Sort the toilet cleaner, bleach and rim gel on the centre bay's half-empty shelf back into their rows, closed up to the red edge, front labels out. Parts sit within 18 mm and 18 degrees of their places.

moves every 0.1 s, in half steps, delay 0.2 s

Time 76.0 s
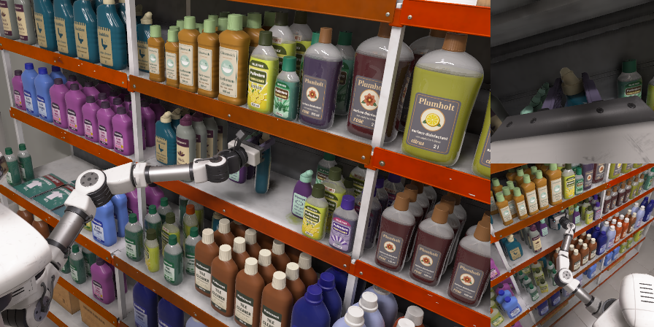C526 R522643598570485569570500429037e392670549

R491496475500538500500e456538526
R489498476500538500500e461534521
R489498478500534500500e466524513
R491496479500530500500e473514508
R492494481502524498500
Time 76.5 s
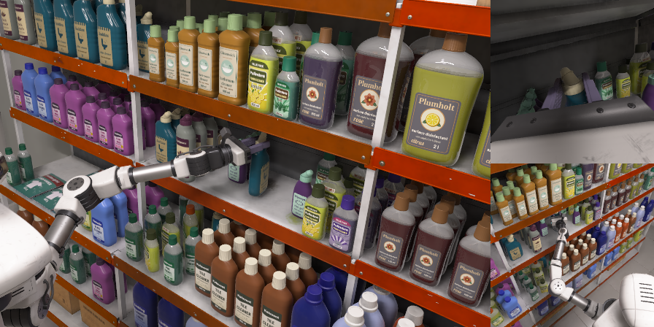C526 R519643592589485543544500410037e381678555

R493496487502518498500
R496498493500512500500
Re498500500
Re503508503
Re503508503
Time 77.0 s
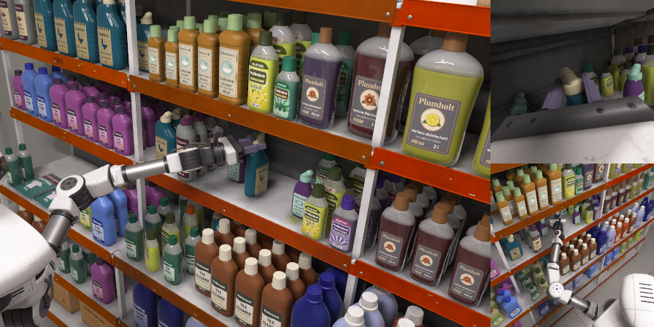C526 R518642589594484530530500405037e377677555

Re500502500
R500498498500500498500e500500500
hold
hold
hold
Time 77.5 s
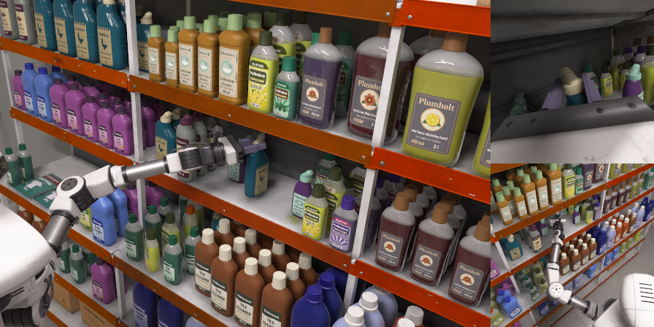C526 R518643589594484530530500405037e378678556

R499496496502504500500
R496496493502510500500
R493496487500518500500
R490496482500524500500
R488494480500526498500
R488494482500526498500
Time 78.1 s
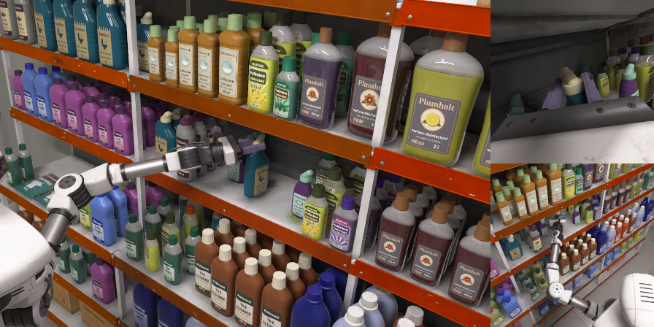C526 R518643587596484521521500402037e375671553

R489498486500522500500
R489502488500518500500
R494510489500512500500
R497516495500508500531
R499512496
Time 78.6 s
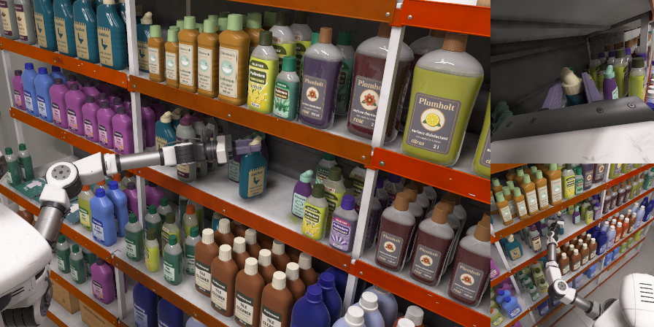C526 R515643583599483501501500400037e373663549

R500504498500502500500
R500502500
hold
hold
R500502500
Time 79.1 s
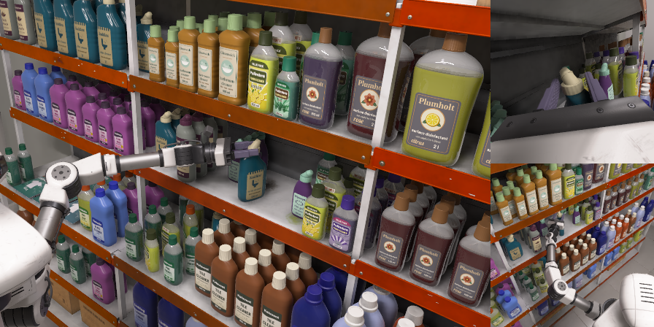C526 R514645582599483499499500400063e373664550

hold
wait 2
R500500500500496500500
R500498502500490500500
R502494502500480500500
R503492503500472500500
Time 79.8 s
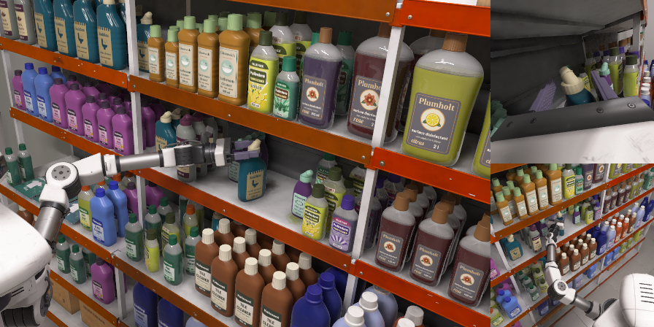C526 R514645583599484502502500400068e372665550

R503496503500466500500
R501498506500462500500e525616542
R499498506500458500500
R498496509500458500500
R497498507500460498500e546536504
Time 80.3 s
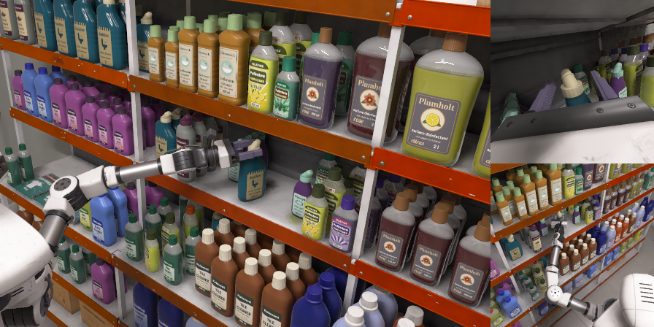C526 R515644583595484528528500404068e376686558

R497500507500460498500
R497498505500460500500
R499500504500458500500e542478487
R498500502500460500500e530432477
R497500503500460500500e522408469
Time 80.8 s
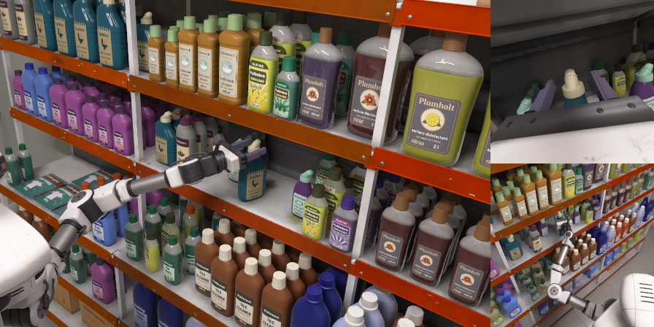C526 R514644585579484560561500420068e387690558

R493498506500460500500e531418465
R493500506500458500500e548446465
R495502505500460500500e556462465
R495500503500460500500
R494500501500460500500e564478464
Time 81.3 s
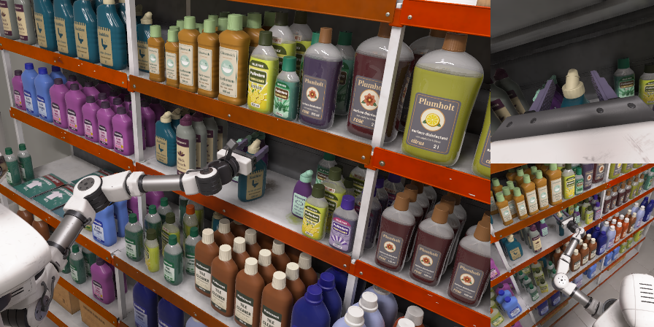C526 R513644586552484584585500447068e397673549

R496500501500460500500
R496500501500460500500
R494502501500460500500
R494502501500460500500
R494500499500460500500
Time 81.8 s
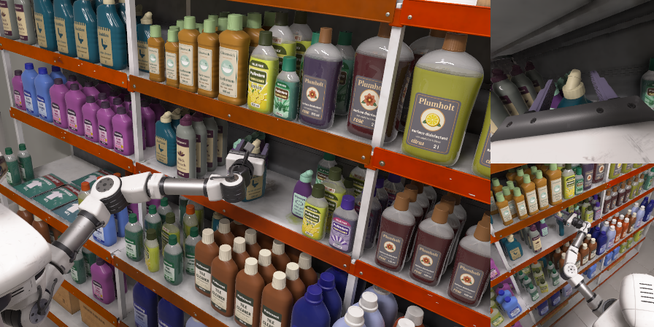C526 R512644587519484597598500480068e414670540

R496502499500460500500
R496504499500460500500
R496506499500462500500
R495506497500468500465
R498504498500476500500
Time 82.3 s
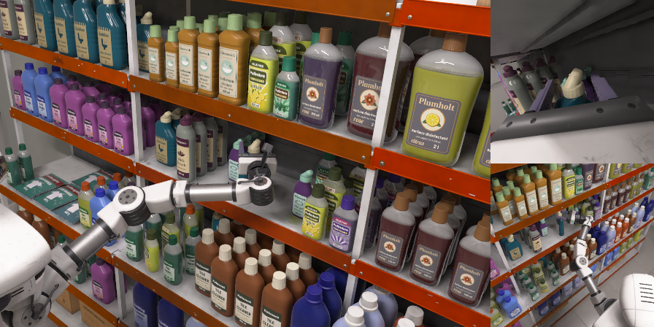C526 R510645587484484597599500516068e433672524

R498500498500484500500
hold
R498500500
R498502502e498492500
hold
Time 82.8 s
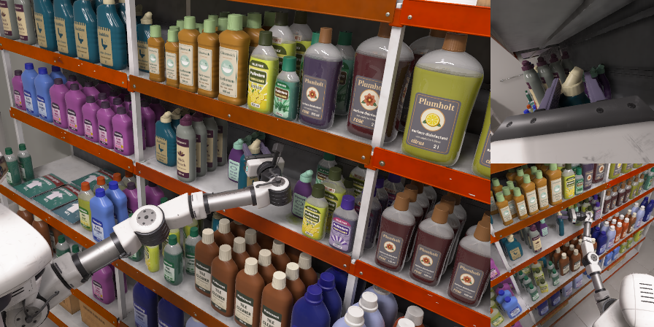C526 R510646586469484594595501532036e442676515

hold
hold
R498492502
R494482501500502498500
R478476505502508498500e450454535
